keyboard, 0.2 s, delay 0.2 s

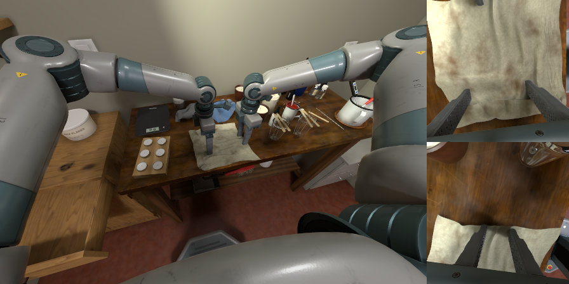R 137 508 442, 1 100 0, 33 0 -94, 45. L -33 507 416, 0 100 0, 27 0 -96, 110. Base. Head -14 50. Camera 671, 0 77 63, 100 0 0

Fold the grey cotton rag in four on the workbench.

L> a1 w1
